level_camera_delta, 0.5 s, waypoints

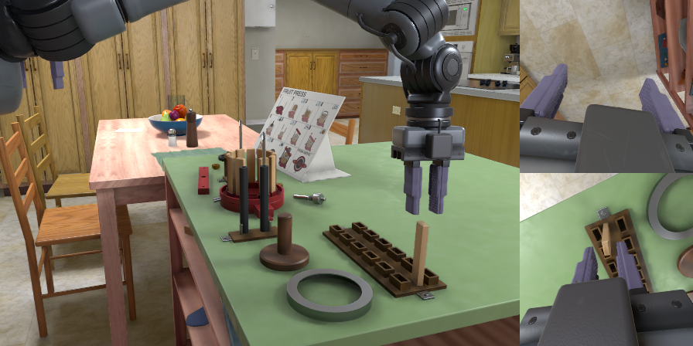R 256 237 665, 1 99 -11, -99 0 -10, 27. L -545 82 1132, 0 100 0, 98 0 -20, 94. Base. Camera 380, 0 27 96, 100 0 0

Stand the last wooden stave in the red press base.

R500542500500500500500 L500500500 B500500500
